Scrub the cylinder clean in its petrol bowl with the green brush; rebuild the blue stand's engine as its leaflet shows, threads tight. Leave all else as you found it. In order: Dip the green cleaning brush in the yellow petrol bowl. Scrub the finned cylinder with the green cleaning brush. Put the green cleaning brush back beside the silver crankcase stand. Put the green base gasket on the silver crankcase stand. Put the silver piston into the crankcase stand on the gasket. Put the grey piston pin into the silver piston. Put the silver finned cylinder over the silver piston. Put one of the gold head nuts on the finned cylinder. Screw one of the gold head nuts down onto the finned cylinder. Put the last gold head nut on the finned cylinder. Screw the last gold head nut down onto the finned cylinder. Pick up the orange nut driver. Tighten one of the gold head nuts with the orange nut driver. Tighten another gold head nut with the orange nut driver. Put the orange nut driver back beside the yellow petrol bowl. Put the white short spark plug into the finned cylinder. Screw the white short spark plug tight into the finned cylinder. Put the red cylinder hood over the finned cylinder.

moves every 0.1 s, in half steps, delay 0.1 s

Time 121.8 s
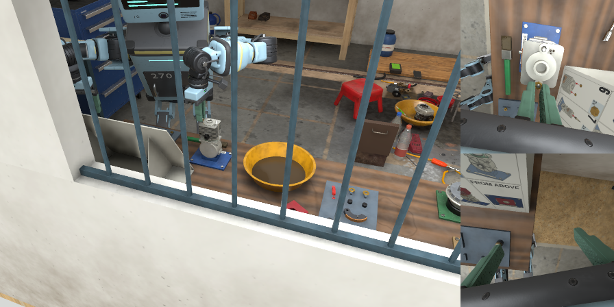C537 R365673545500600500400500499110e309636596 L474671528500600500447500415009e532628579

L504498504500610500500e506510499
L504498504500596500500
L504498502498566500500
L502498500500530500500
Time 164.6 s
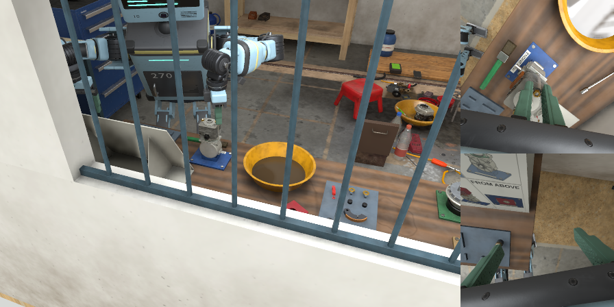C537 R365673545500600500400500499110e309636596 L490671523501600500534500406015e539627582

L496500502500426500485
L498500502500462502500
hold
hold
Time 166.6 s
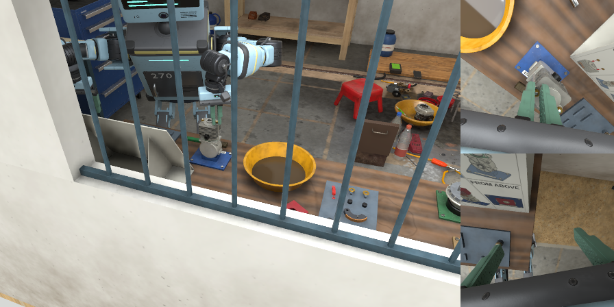C537 R365673545500600500400500499110e309636596 L488671521499600500401499484009e537631580

L500500502500500500506
hold
hold
L502500500500472500500
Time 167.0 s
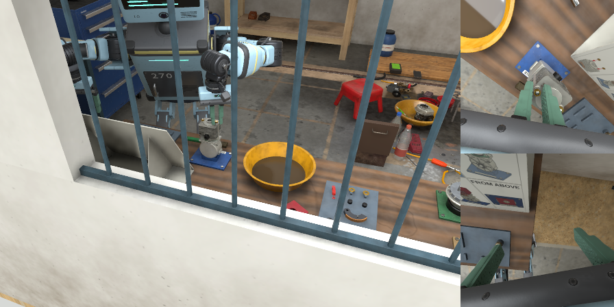C537 R365673545500600500400500499110e309636596 L488671521500600500401500484015e537631580

L504500502500426500500
L504500502500394500500e502490504
L504498504500382500500
L505498505500384500500e505486507
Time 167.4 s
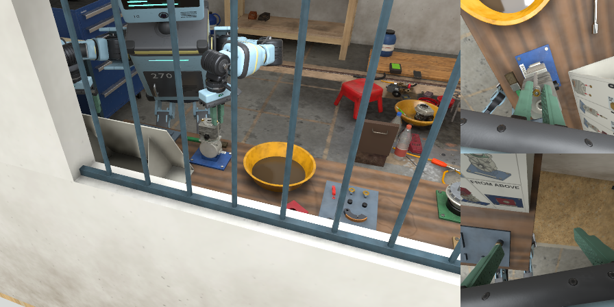C537 R365673545500600500400500499110e309636596 L489671522500600500435500424015e538630581

L503500506500386500500
L503500506500388500500
L501502506502390502500e503488506
L499500506502392502500
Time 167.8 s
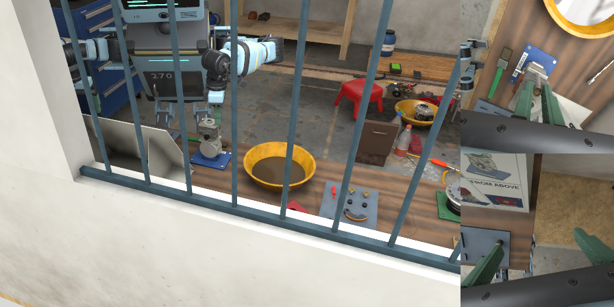C537 R365673545500600500400500499110e309636596 L490671523500600500504500400015e538629582

L496498504500404500500
L498502504500426500485
L498500502500462500500
L500500500
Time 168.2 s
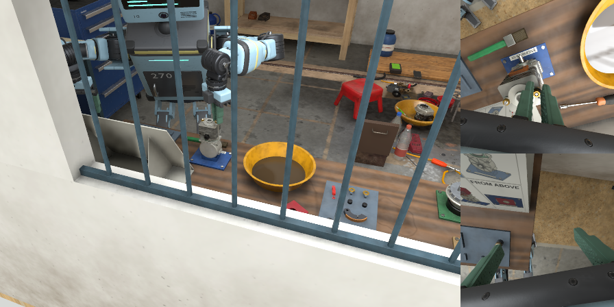C537 R365673545500600500400500499110e309636596 L489671524500600500564500423009e539627583

hold
L500500500500518500500e500496502
L502500498500562500500
L502500496500598500500
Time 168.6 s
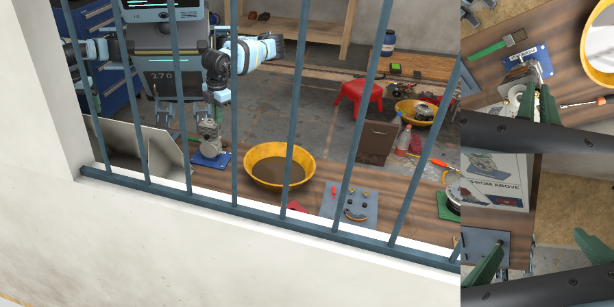C537 R365673545500600500400500499110e309636596 L489671523500600500555500416009e539626583

L499500494500610500500e498508496
L499500494500612500500
L498500496500610500500
L498500496500614500500e495508495
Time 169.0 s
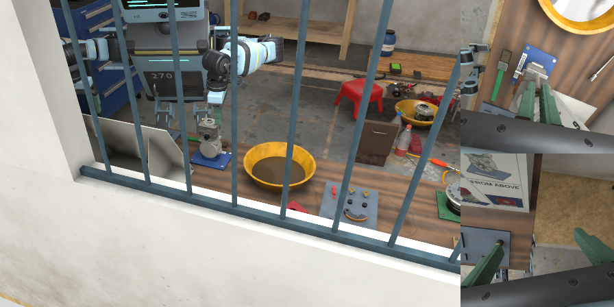C537 R365673545500600500400500499110e309636596 L490671522500600500476500403009e538629582

L496500496500616500500
L496500498498612500500
L494498501500602500500e498504498
L496498500500586500510
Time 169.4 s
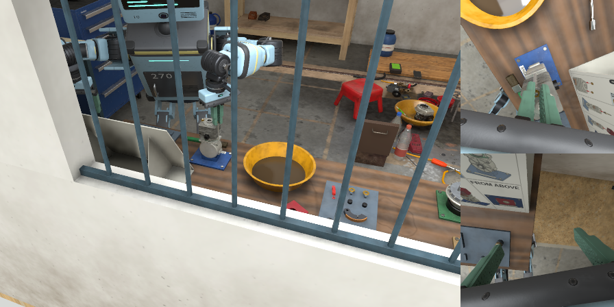C537 R365673545500600500400500499110e309636596 L489671521500600500411500454009e537631580

L498498502500550500506
hold
L500500502
L500500502500492500500
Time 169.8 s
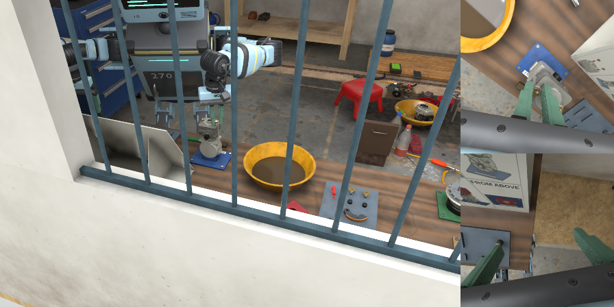C537 R365673545500600500400500499110e309636596 L488671521500600500401500484015e537631580

L502500502500450500500
L504500502500406500500e502490504
L506500501500386502500
L504500504500384502500
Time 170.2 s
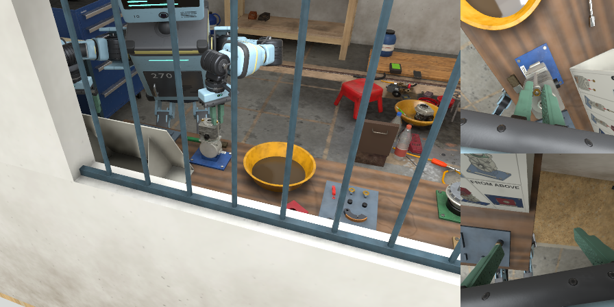C537 R365673545500600500400500499110e309636596 L489671521500600499420500440015e537631581

L503502506502384500500e503490506
L501500506502388500500
L501498506500388500500e503486506
L501500506500388500500
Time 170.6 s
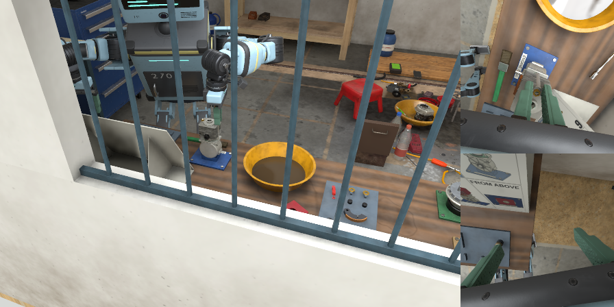C537 R365673545500600500400500499110e309636596 L489671523500600500505500400015e538628582

L499500506500400500500
L498500504500412500485e500490504
L498500502500444500500
hold
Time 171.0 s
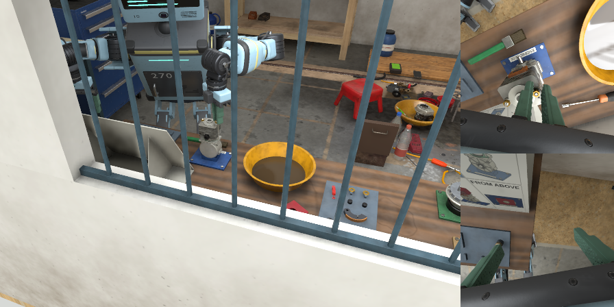C537 R365673545500600500400500499110e309636596 L489671524501600500561499420010e539627583

hold
hold
L500500498502538500500
L502500496500584500500e500510496
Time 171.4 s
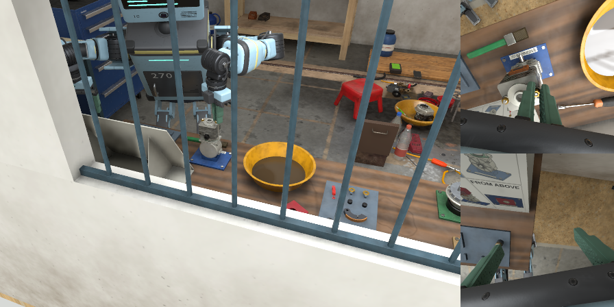C537 R365673545500600500400500499110e309636596 L489671523501600500561499421009e539626583

L502500496500606500500
L499500494500610500500e498508496
L499500494500614500500
L498500496500612500500
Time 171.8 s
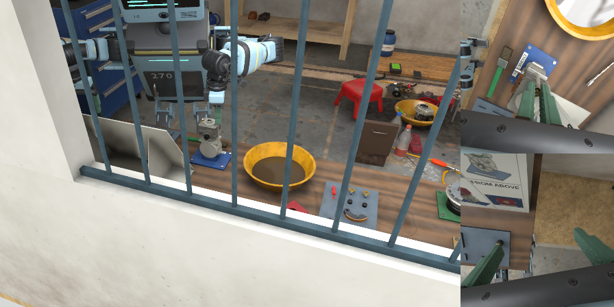C537 R365673545500600500400500499110e309636596 L490671522500600500486500401009e538628582

L496500496500612500500e498510496
L496500498500616500500
L494500499500610500500e496504496
L496500500500596500500
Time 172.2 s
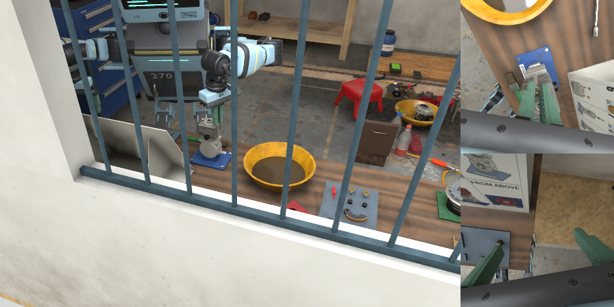C537 R365673545500600500400500499110e309636596 L489671521500600500411500454009e537631580

L496500502500568500510
L498500502502532500506
hold
hold
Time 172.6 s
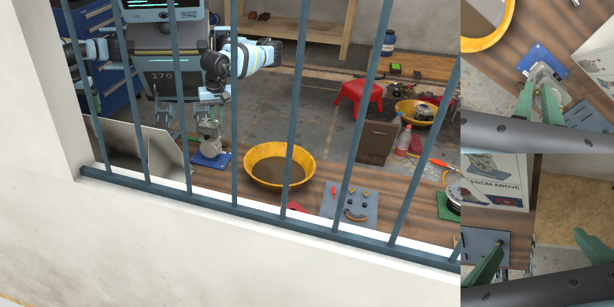C537 R365673545500600500400500499110e309636596 L488671521500600500401500484015e537632580

L502500502500472500500
L504500502500426500500e505492505
L504500502500394500500
L504498504500382500500e507488509
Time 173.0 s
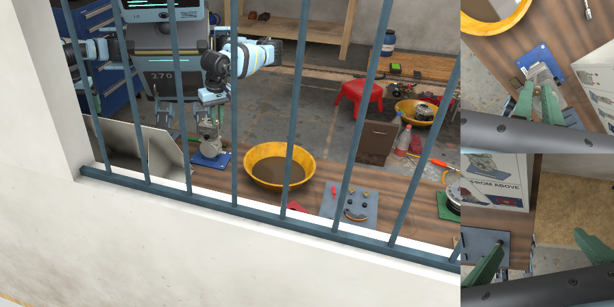C537 R365673545500600500400500499110e309636596 L489671521500600500420500441015e537631580

L505500505500382500500
L505500505500386500500
L503500506500390500500e503486506
L501500506500388500500
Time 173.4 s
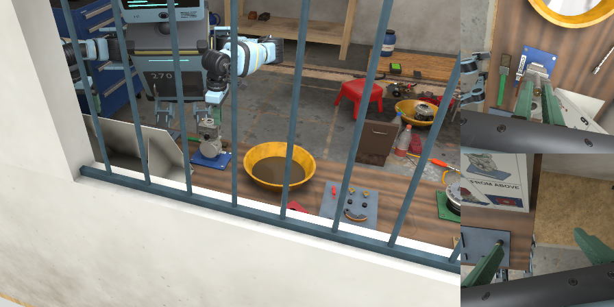C537 R365673545500600500400500499110e309636596 L490671522500600500484500401015e538630581

L499500506500394500500
L498500504500404502500e500488504
L498500502500426502485
L498500502502460500500
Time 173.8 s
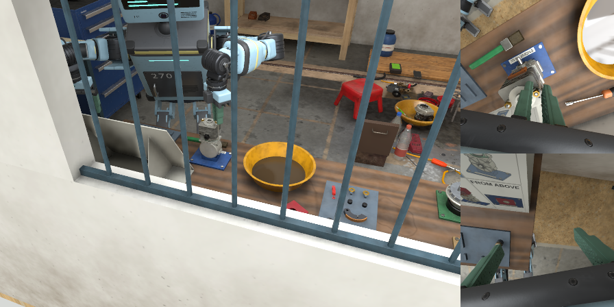C537 R365673545500600500400500499110e309636596 L490671523500600500556500417014e539627583

hold
L500500500500500500500
L500500500500520500500
L502500498500562500500
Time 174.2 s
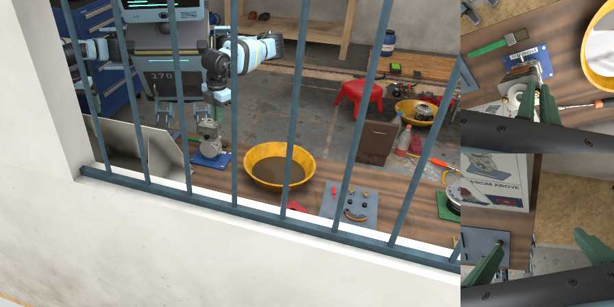C537 R365673545500600500400500499110e309636596 L489671524500600500563500422009e538626583

L502500496500596500500
L499500494500610500500e498508496
L499500494500612500500
L498500496500612500500
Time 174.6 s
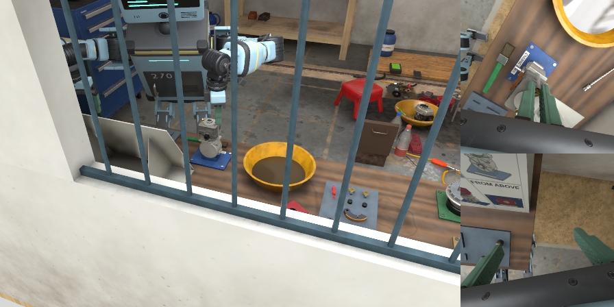C537 R366673545500600500400500499110e309636596 L490671522500600500496500400009e538628582

L498500496500612500500e498508496
L496500496500614500500
L496500498500614500500e498504498
L494500501500604500500
